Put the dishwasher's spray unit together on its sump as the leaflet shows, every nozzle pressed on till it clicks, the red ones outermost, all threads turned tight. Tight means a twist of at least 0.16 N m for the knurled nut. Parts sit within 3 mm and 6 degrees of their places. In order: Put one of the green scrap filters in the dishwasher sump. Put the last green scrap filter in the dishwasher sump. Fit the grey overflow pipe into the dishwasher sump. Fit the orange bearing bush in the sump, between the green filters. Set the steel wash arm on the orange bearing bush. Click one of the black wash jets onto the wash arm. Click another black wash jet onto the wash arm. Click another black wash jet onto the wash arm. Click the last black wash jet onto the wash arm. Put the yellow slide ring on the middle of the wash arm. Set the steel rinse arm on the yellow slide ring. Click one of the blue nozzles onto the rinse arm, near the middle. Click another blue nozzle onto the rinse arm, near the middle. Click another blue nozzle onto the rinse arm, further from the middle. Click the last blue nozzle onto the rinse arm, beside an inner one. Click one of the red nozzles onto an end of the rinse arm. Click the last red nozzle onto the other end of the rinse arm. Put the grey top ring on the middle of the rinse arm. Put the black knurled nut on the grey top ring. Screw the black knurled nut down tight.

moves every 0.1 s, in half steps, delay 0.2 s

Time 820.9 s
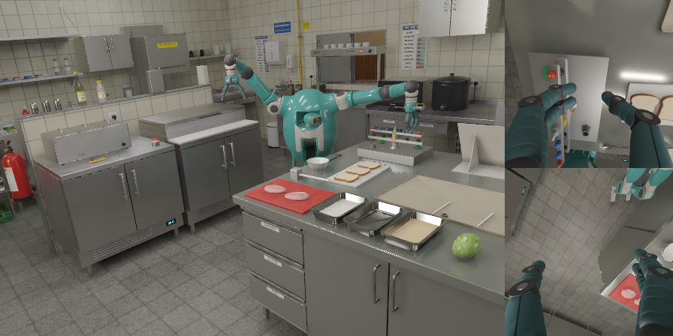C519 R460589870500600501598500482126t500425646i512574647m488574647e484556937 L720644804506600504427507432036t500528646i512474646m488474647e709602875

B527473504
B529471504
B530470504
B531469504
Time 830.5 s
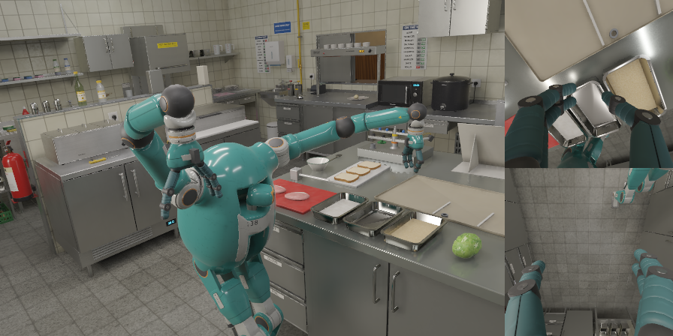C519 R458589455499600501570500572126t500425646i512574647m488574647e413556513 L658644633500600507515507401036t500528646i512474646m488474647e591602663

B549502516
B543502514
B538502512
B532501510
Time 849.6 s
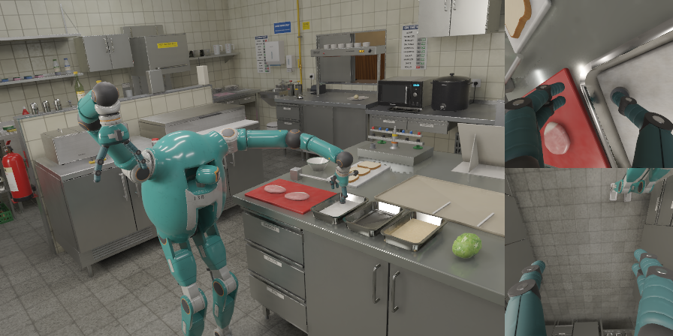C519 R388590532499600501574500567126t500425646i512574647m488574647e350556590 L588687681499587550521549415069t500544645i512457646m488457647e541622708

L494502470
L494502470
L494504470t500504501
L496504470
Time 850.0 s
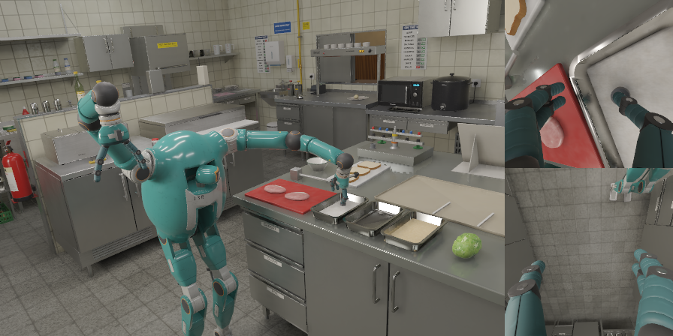C519 R388590532499600501574500567126t500425646i512574647m488574647e350556590 L587687675499587550521549415070t500544645i512457646m488457647e540623703

L497504472
L497504482
L498502492
L500490498
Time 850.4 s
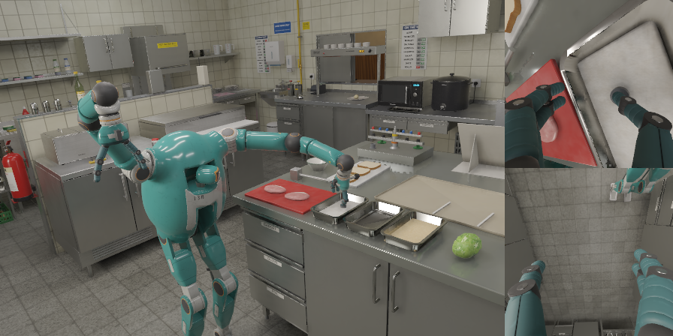C519 R388590532499600501574500567126t500425646i512574647m488574647e350556590 L586687670499587550521549415069t500544646i512457646m488457647e539624697

L500476498
L500464500
L500466500t500498499
L498480500t500497499
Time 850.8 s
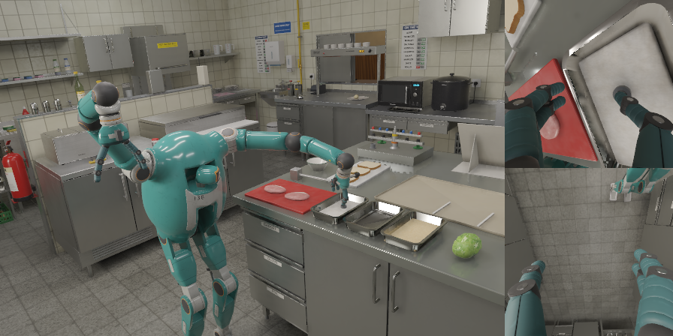C519 R389590532499600501574500567126t500425646i512574647m488574647e350556590 L586684669499587550521549415073t500548646i512457646m488457647e539623696

Lt500497500
Lt500498500
L502500500
hold
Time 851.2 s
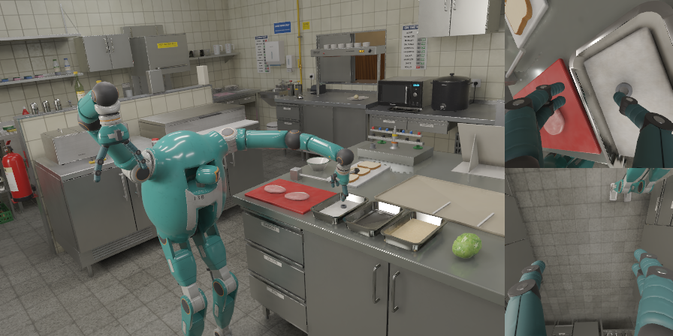C519 R388590532499600501574500567126t500425646i512574647m488574647e350556590 L586680669499587550520549415071t500545645i512457646m488457647e539620697

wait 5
L498502500
hold
hold
L502500500
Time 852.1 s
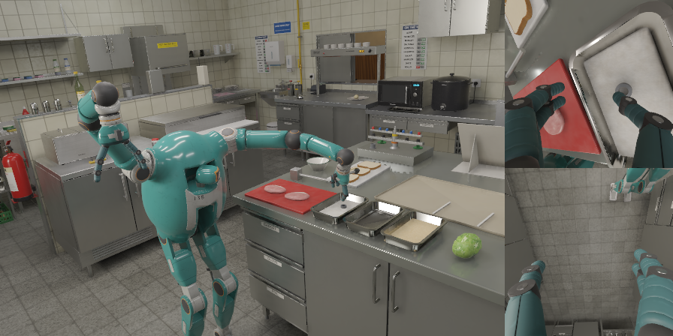C519 R388590532499600501574500567126t500425646i512574647m488574647e350556590 L586680669499587550520549415070t500544645i512457646m488457647e539620697

L502496498496500500500t500492500i500509500m500508500
L502490494488500501500t500488500i500512500m500512500
L504490492478500499500t500488500i500512500m500512500
L505498486470500500500t500492500i500507500m500507500
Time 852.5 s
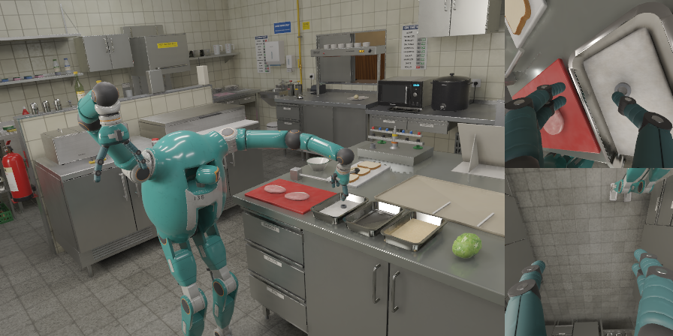C519 R388590532499600501574500567126t500425646i512574647m488574647e350556590 L586680669499587549520548415068t500543646i512458646m488458647e540620697

L507504482466500500500t500496499m500503499
L509508481466500498500t500497500i500503500m500504500
L507512484466500498500t500498500i500501500m500502500
L505516484464500500500t500495499i500504499m500504499
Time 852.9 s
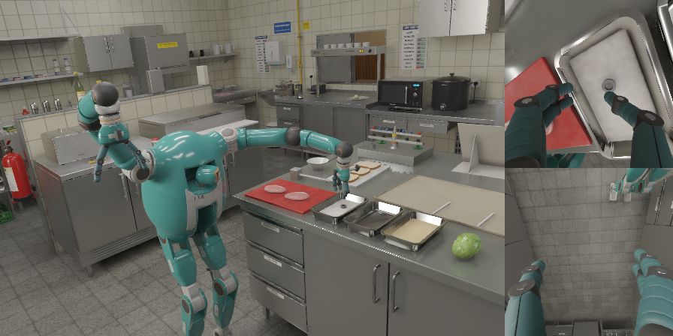C519 R388590532499600501574500567126t500425646i512574647m488574647e350556590 L587680665499596528520527406044t500531645i512469647m488470647e541619705

R500500500 L505516488468500500500t500499500i500501500m500501500
L504516494476500499500t500496499i500504499m500503499
L502510498486500499500t500500501i500502501m500501501
Lt500498500i500501500m500501500
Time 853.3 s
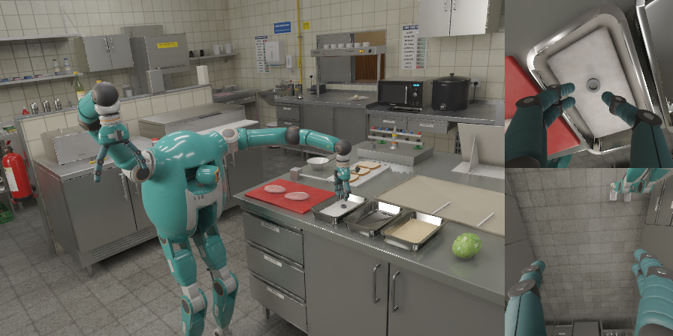C519 R388590532499600501574500567126t500425646i512574647m488574647e350556590 L588683661500600504521504402038t500528645i512472646m488472646e541620715

L500500500t500501501i500499501m500499501
Li500501500m500501500
Li500501500m500501500
L500508498i500501500m500501500
L502520494
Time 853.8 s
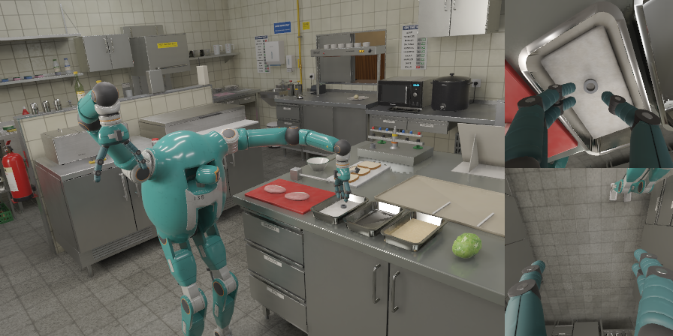C519 R388590532499600501574500567126t500425646i512574647m488574647e350556590 L589684661500600500521500402037t500527646i512473647m488473647e541620718

L502530492
L500534496
L500532498
L500522500
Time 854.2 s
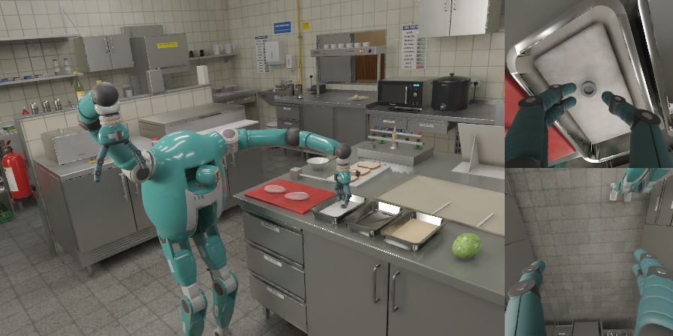C519 R388590532499600501574500567126t500425646i512574647m488574647e350556590 L589689660500600500521500402037t500528646i512474647m488474647e541622717

L500512500
hold
hold
hold
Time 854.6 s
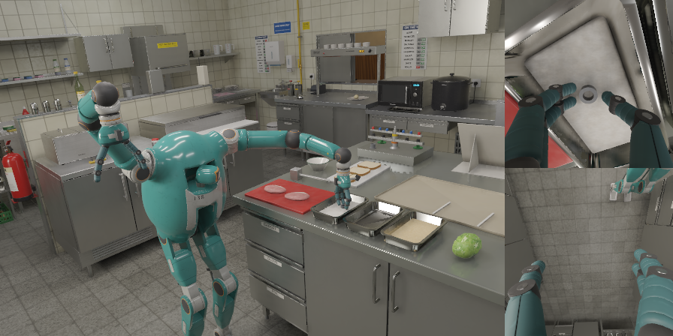C519 R388590532499600501574500567126t500425646i512574647m488574647e350556590 L589693660500600500521500402037t500528646i512474647m488474647e541625716

L500504500
L500506500
hold
Lm500499500
Li500499500
hold
Lt500495500i500504500m500504500
L498502500
L498500498t500494500
Lt500494500i500505500m500505500
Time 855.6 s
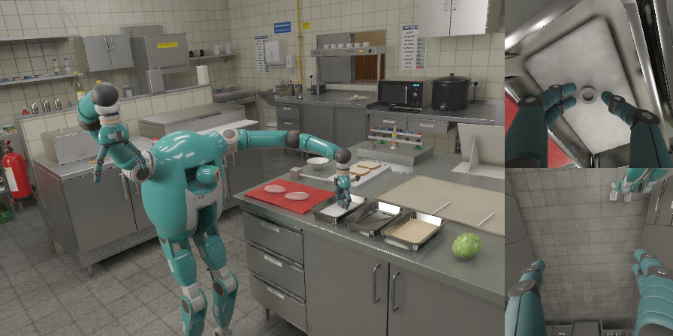C519 R388590532499600501574500567126t500425646i512574647m488574647e350556590 L589693660501600500521500402034t500526646i512475646m488475646e541625716

L498500500t500494500i500505500m500504500
Lt500494500i500505500m500504500
Lt500494500i500505500m500504500
L502502500t500500499i500499500m500504501
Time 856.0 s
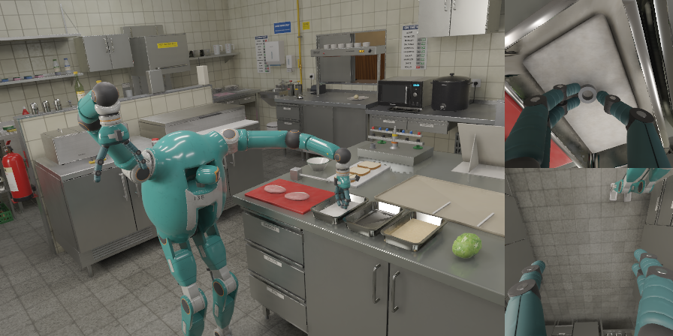C519 R388590532499600501574500567126t500425646i512574647m488574647e350556590 L588693660500600500521500402023t500520646i512480646m488480646e541625716

Lm500505500
Lt500495498i500503499m500501499
Lt500491497i500506498m500502498
L500500500t500491498
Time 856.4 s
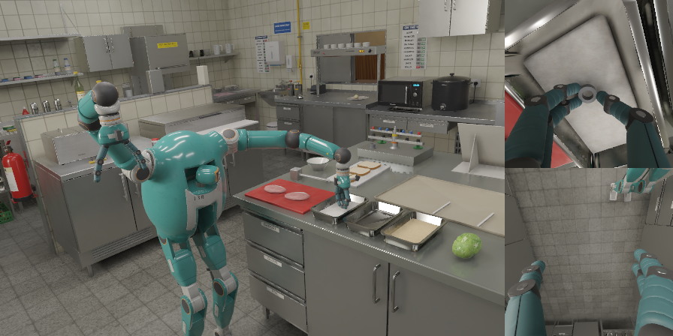C519 R388590532499600501574500567126t500425646i512574647m488574647e350556590 L588693660500600500521500402021t500519646i512480647m488483647e541625716

L500492500t500494499m500503499
L500480500
L500462500m500504499
L500448500t500494498
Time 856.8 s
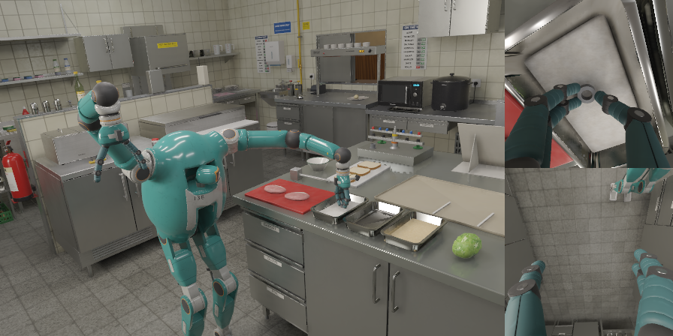C519 R389590532499600501574500567126t500425646i512574647m488574647e350556590 L588692660500600500521500402019t500517646i512480647m488482646e541624716

L500446500i500506499
L498456500500500502500
L500474500
hold
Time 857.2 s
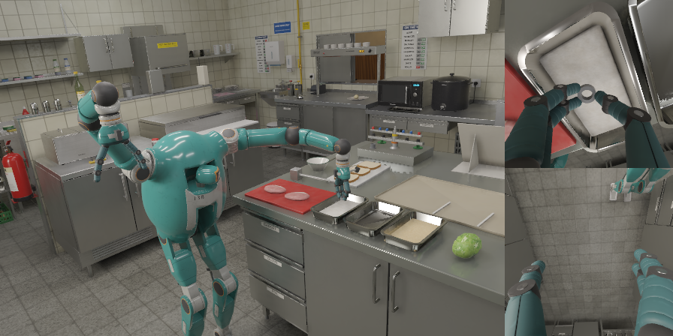C519 R388590532499600501574500567126t500425646i512574647m488574647e350556590 L588681660500600500521500402019t500517646i512480647m488482646e541620717

hold
hold
L500490500
L500478500
L500462500
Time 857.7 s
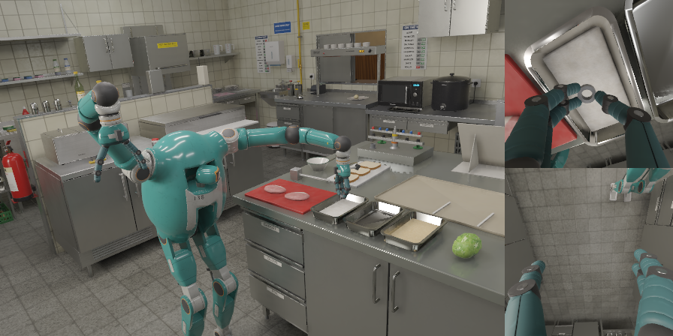C519 R388590532499600501574500567126t500425646i512574647m488574647e350556590 L588679660500600500521500402019t500517646i512480647m488482646e541619717

L498446500
L498424500
L500412500
L500442502
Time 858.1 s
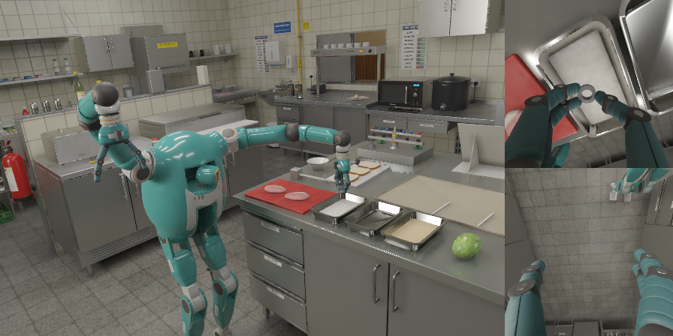C519 R388590532499600501574500567126t500425646i512574647m488574647e350556590 L588673660500600500521500402019t500517646i512480647m488482646e541616717

L500480502i500507498
hold
hold
B499500500
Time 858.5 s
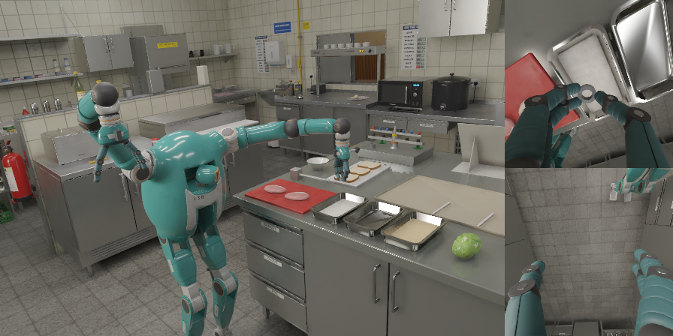C519 R388590532499600501574500567126t500425646i512574647m488574647e350556590 L588659660500600500521500402019t500517646i512480647m488482646e540611716

B495502499
B486504497
B475507494
B464511492
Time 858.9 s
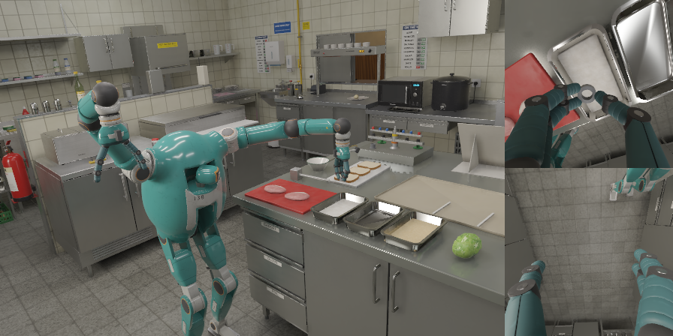C519 R388590532499600501575500567126t500425646i512574647m488574647e350556591 L588659660500600500521500402019t500517646i512480647m488482646e540611717

B456514490
B449516488
B443517487
B439518486
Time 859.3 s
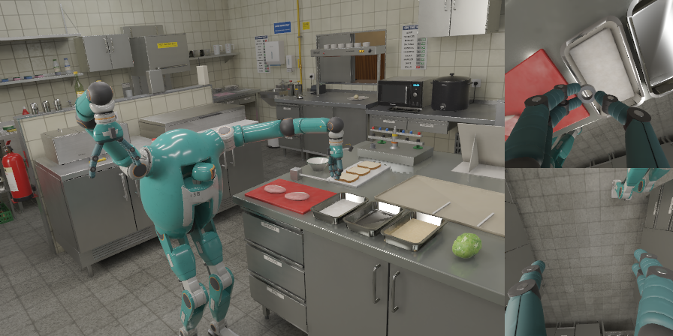C519 R378590546499600501576500565126t500425646i512574647m488574647e342556606 L581659670500600500519500402019t500517646i512480647m488482646e535611727

B437520485
B436520485
B437520485
B440519486
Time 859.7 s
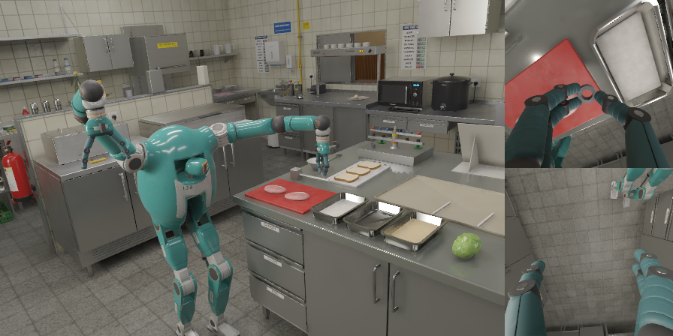C519 R364590568499600501578500562126t500425646i512574647m488574647e327556633 L571659685500600500515500401019t500517646i512480647m488482646e525611746

B444517487
B450515489
B458513490
B467510492
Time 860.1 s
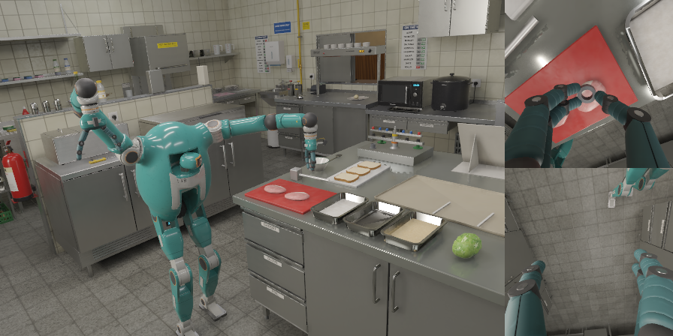C519 R346590600499600501581500558126t500425646i512574647m488574647e314556662 L558659706500600500510500401019t500517646i512480647m488482646e517611767

B476507494
B486504497
hold
B500501500
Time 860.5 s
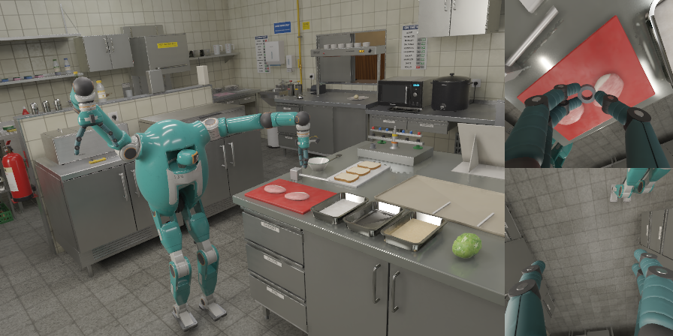C519 R337590616500600501583500556126t500425646i512574647m488574647e307556679 L552659717500600500508500400019t500517646i512480647m488482646e512611778

B500503500
B499505499
B498507499
B497508499
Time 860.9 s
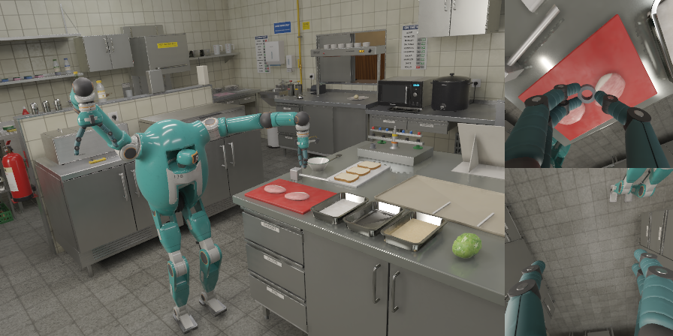C519 R337590616499600501583500556126t500425646i512574647m488574647e307556680 L552659717500600500507500400019t500517646i512480647m488482646e512611780

B497510498
B497512498
B497514498
B496515498
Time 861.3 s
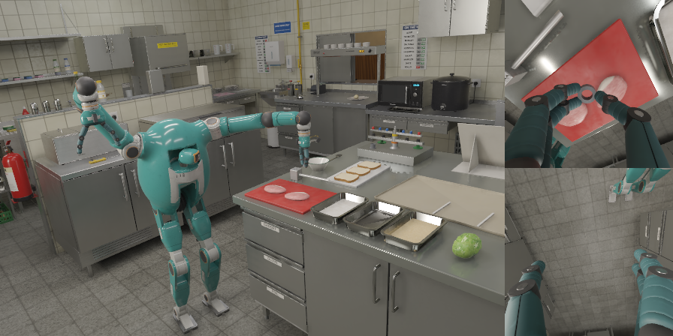C519 R338590620499600501583500556126t500425646i512574647m488574647e309556683 L554659719500600500507500400019t500517646i512480647m488482646e515611782

B496517497
B496519497
B495520497
B495521497
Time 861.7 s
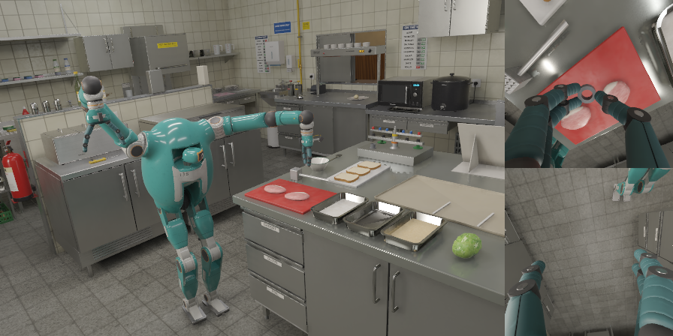C519 R342590625499600501583500555126t500425646i512574647m488574647e313556689 L558659723500600500506500400019t500517646i512480647m488482646e519611786

B494523497
B494525496
B494526496
B494527496
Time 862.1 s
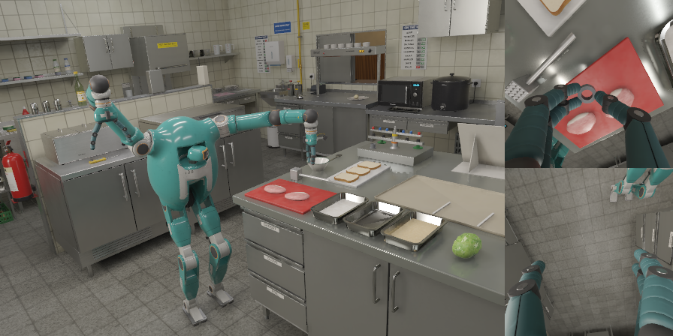C519 R347590633500600501584500554126t500425646i512574647m488574647e319556696 L564659728500600500505500400019t500517646i512480647m488482646e526611791

B493529496
B493530495
B493531495
B493532495
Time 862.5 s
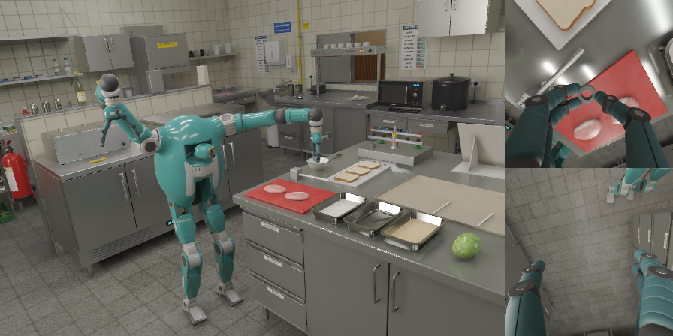C519 R354590642499600501585500553126t500425646i512574647m488574647e326556706 L572659735500600500504500400019t500517646i512480647m488482646e535611799

B492534495
B492535495
B491536495
B491536495
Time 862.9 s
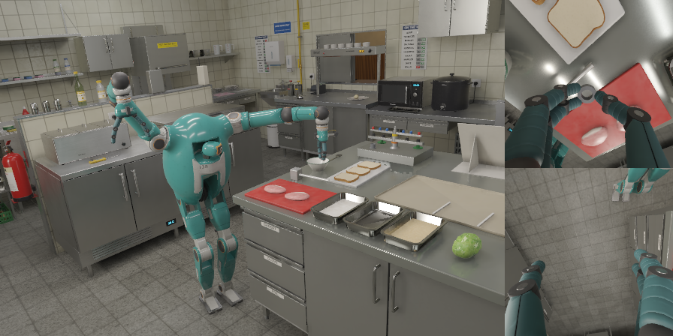C519 R362590653500600501585500552126t500425646i512574647m488574647e335556717 L582659742500600500503500400019t500517646i512480647m488482646e545611807

B491537495
B492538494
B491538494
B491539494
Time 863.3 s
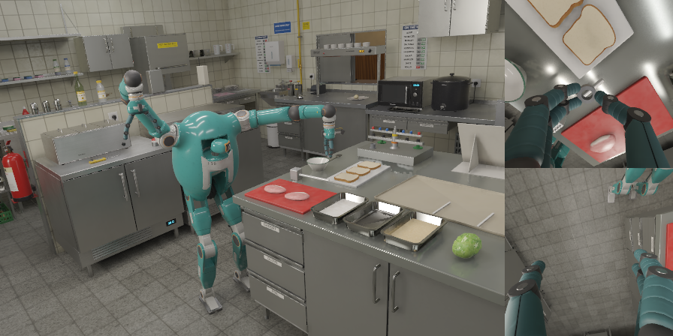C519 R371590665500600501586500551126t500425646i512574647m488574647e345556730 L592659751500600500501500400019t500517646i512480647m488482646e557611816

B491540494
B491540494
B490540494
B490541494
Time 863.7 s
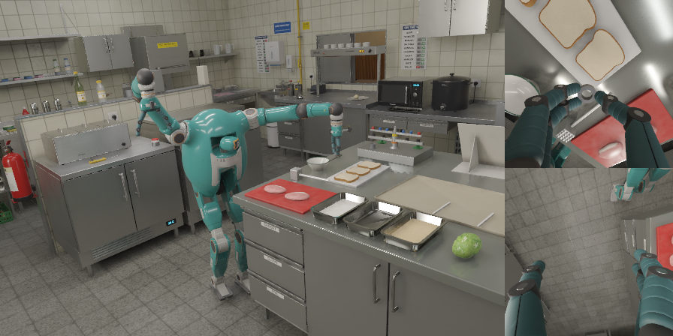C519 R381590678500600501587500549126t500425646i512574647m488574647e357556743 L604659760500600500499500400019t500517646i512480647m488482646e569611825

B491541494
B491541494
B490541494
B490542494
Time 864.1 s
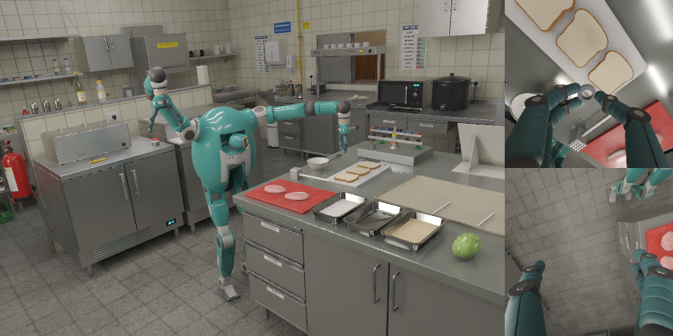C519 R390590689500600501588500548126t500425646i512574647m488574647e369556757 L615659768500600500498500400019t500517646i512480647m488482646e583611835

B490542494
B491541494
B491541494
B491540494
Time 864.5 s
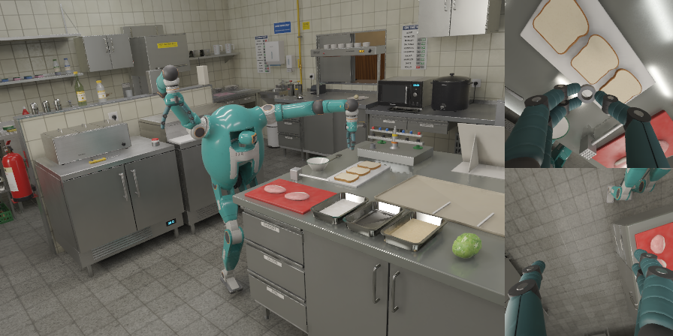C519 R403590704500600501589500546126t500425646i512574647m488574647e381556771 L629659779500600500496500400019t500517646i512480647m488482646e597611845

B490540494
B490540494
B491539494
B491538494
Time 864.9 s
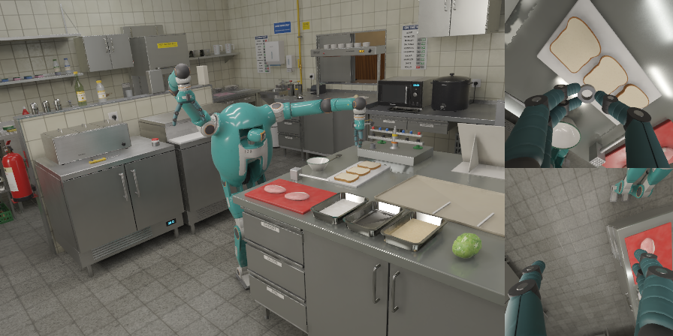C519 R415590717500600501590500544126t500425646i512574647m488574647e394556784 L642659787500600500494500400019t500517646i512480647m488482646e611611854

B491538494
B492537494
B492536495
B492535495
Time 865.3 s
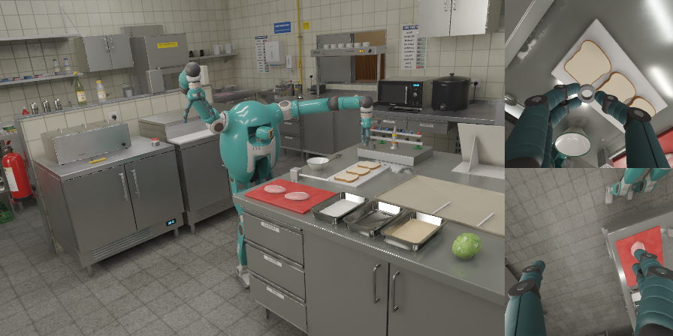C519 R425590729500600501590500543126t500425646i512574647m488574647e406556796 L654659795500600500492500400019t500517646i512480647m488482646e624611863

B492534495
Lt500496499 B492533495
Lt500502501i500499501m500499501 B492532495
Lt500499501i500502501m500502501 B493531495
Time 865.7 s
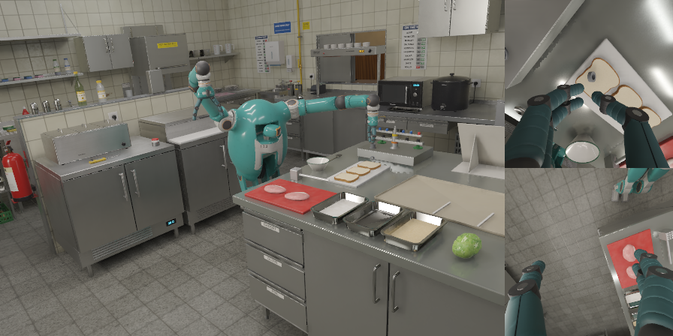C519 R436590740500600501591500541126t500425646i512574647m488574647e417556807 L665659802500600500490500400009t500512644i512486645m488485645e636611870

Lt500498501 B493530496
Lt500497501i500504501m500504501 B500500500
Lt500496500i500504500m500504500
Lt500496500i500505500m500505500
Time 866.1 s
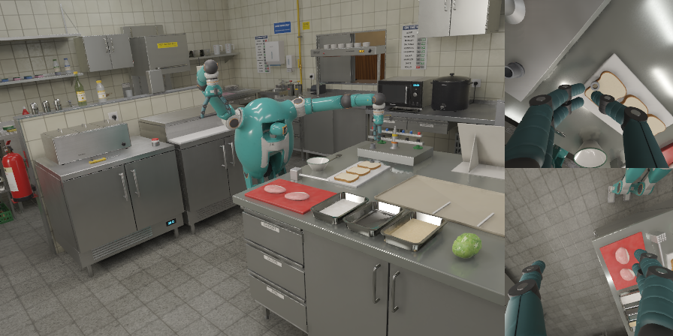C519 R445590749500600501592500540126t500425646i512574647m488574647e427556817 L675659808500600500489500401007t500511645i512487646m488486646e647611877

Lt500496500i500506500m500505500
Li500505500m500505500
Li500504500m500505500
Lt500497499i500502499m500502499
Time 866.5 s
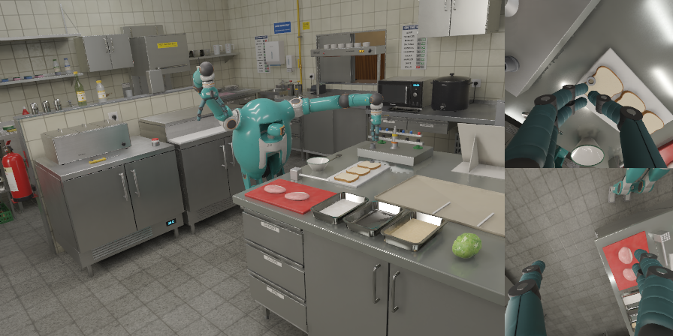C519 R439591745500600502592499540126t500425646i512574647m488574647e424556814 L670658805500600501489501401000t500506645i512492647m488491647e644611874

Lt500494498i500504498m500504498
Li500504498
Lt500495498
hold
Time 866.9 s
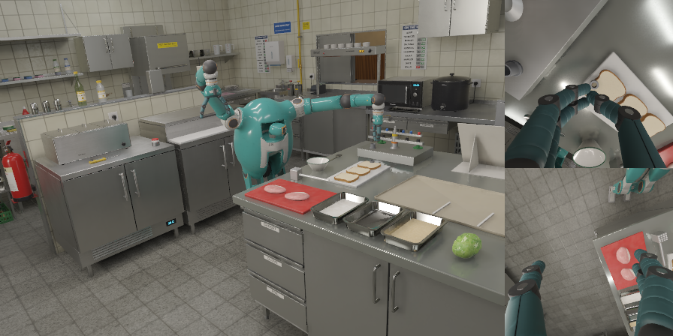C519 R442590747500600501592500540126t500425646i512574647m488574647e424556815 L672659806500600500489500401000t500504645i512495646m488494646e644611875

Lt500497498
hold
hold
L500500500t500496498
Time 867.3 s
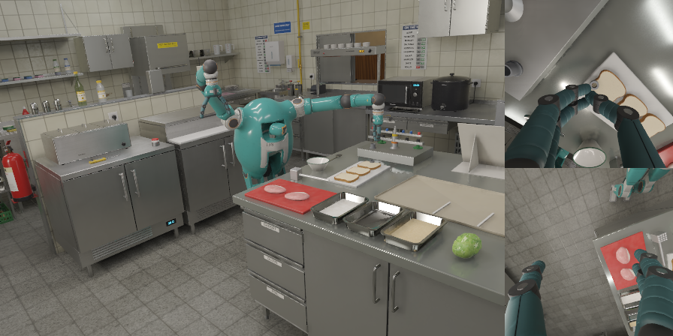C519 R443590747500600501592500540126t500425646i512574647m488574647e425556815 L673659807500600500489500401000t500503645i512495646m488495646e645611875

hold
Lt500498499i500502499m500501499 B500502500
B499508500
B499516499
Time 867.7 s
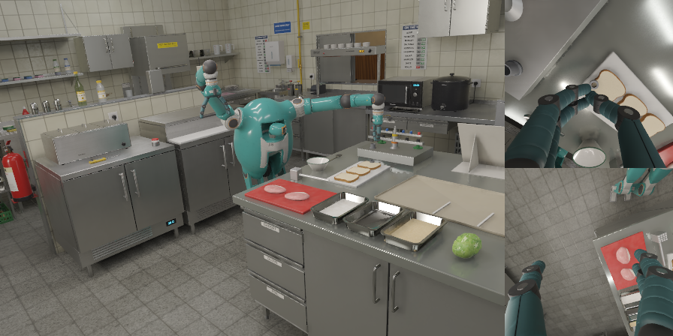C519 R443590747500600501592500540126t500425646i512574647m488574647e424556815 L672659807500600500489500401000t500504645i512495646m488495646e644611875

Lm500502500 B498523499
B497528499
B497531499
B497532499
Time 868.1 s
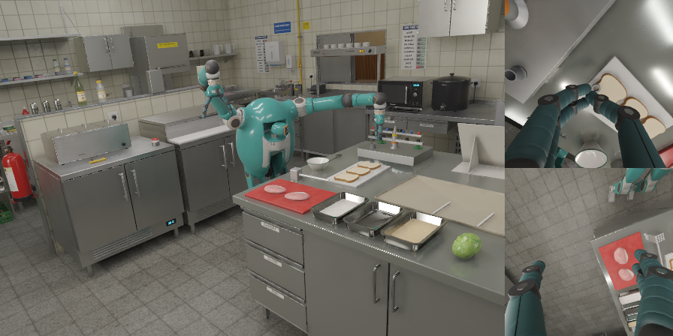C519 R447590750500600501592500540126t500425646i512574647m488574647e430556818 L677659809500600500489500401000t500504645i512495646m488494646e650611878

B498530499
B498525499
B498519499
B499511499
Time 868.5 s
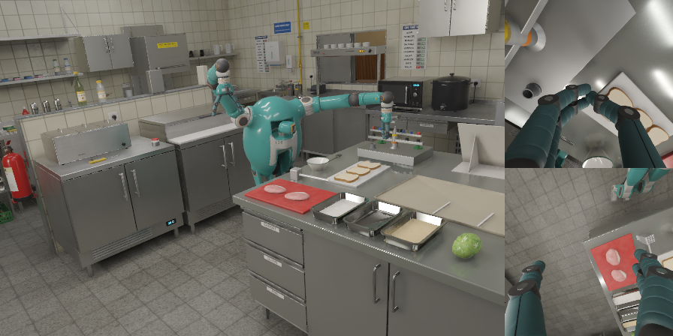C519 R458590756500600501592500540126t500425646i512574647m488574647e441556824 L688659815500600500489500401000t500504645i512495646m488495646e662611884

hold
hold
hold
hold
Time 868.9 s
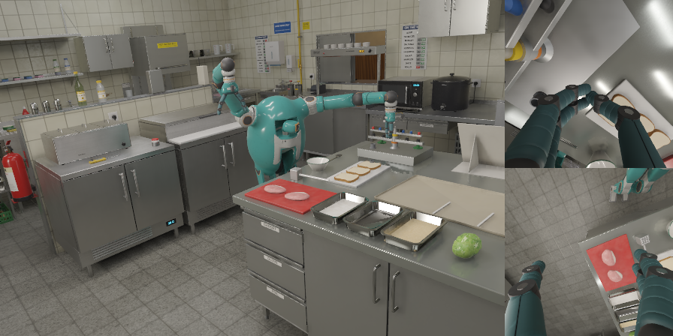C519 R464589760499600501592500540126t500425646i512574647m488574647e446556827 L694659818500600500489500401000t500504645i512495646m488495646e666611886

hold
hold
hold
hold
